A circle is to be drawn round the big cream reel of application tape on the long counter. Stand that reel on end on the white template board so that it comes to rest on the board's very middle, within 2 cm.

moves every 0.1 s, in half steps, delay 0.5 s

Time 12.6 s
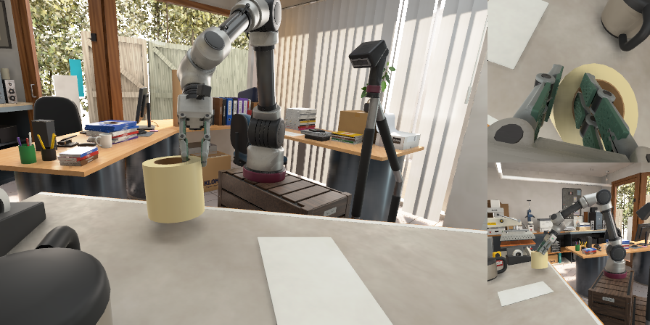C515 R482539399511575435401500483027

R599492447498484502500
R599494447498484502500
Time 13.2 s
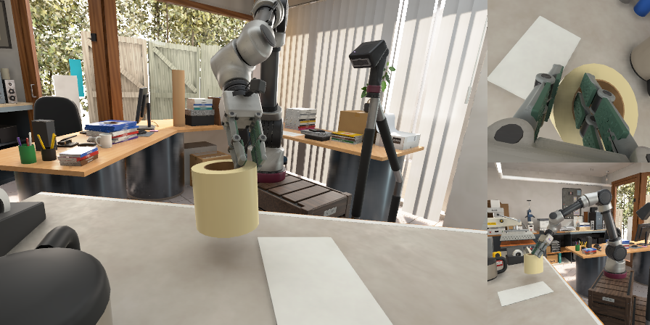C515 R512536382521575437405500468027

R584504457498490502500
R570506464
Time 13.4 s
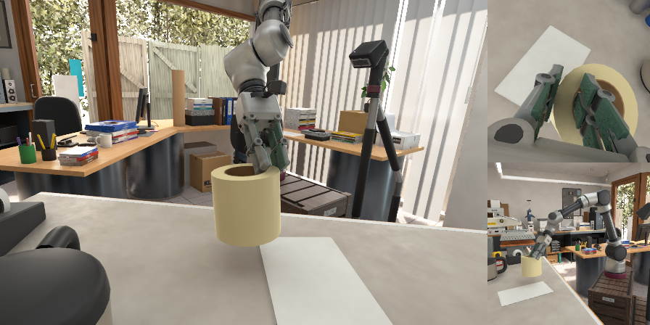C515 R525537375526575439408500462027

R554508471496496502500
R537508482
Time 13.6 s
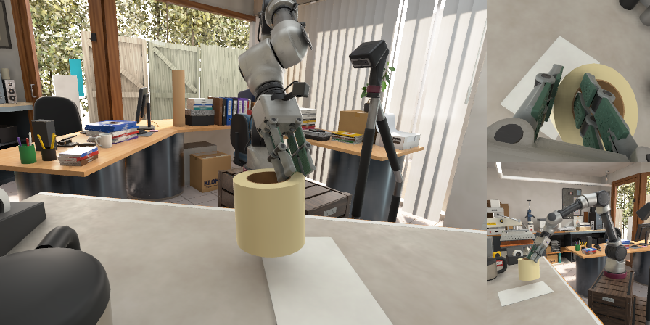C515 R532537371527575440409500459027

R521508491
R508502498
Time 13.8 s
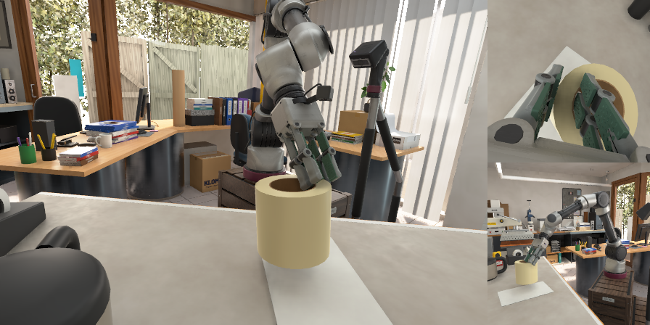C515 R541538366529575441410500456027

hold
R498492504
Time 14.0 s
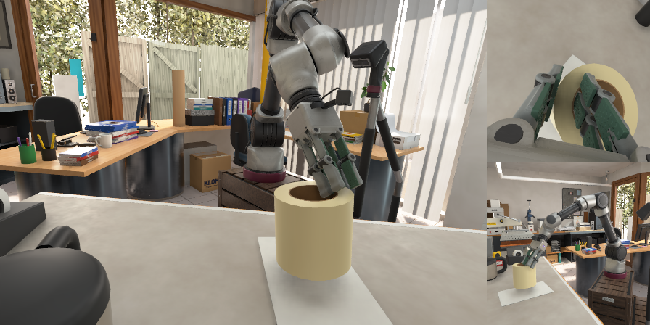C515 R547540362530575441411500455027

hold
hold
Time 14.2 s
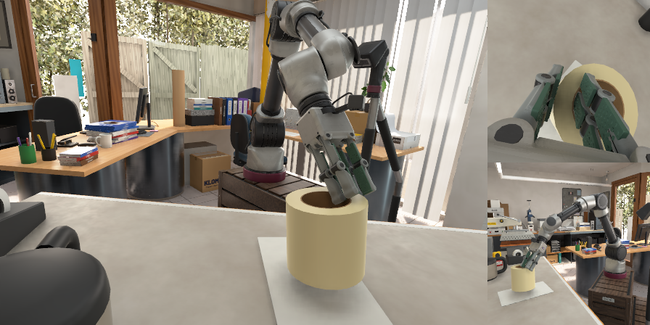C515 R550542361530575441411500454027

R500492504
hold
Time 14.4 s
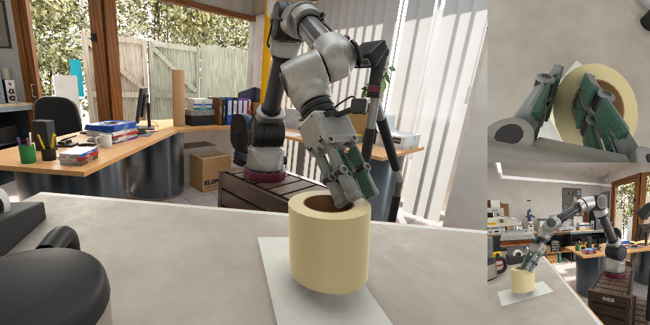C515 R551542361530575441411500454027

hold
R498492506
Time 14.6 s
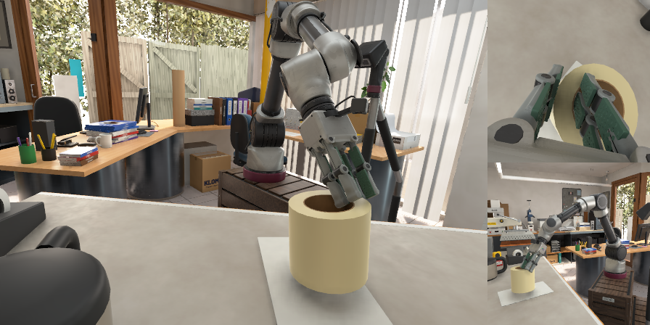C515 R550542361530575441411500454027

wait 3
R497500510500500508500
R495510514501500512500
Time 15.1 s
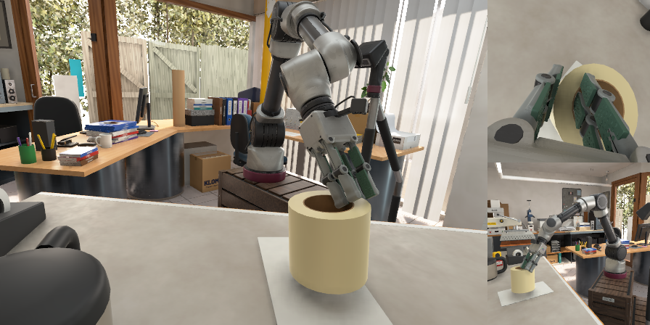C515 R550542361530575441411500454027

R497518516503500516500
R499522512503500516500
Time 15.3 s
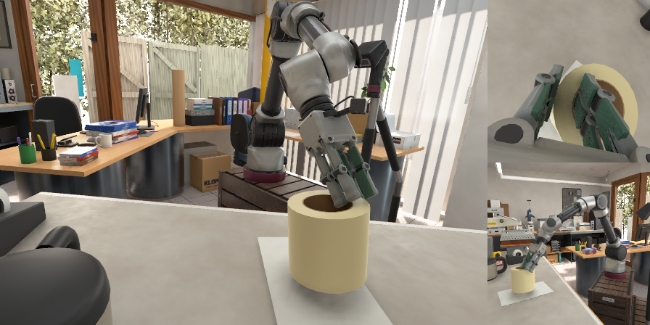C515 R550542361530575441411500454027

R499520510
R500514506
R498508506
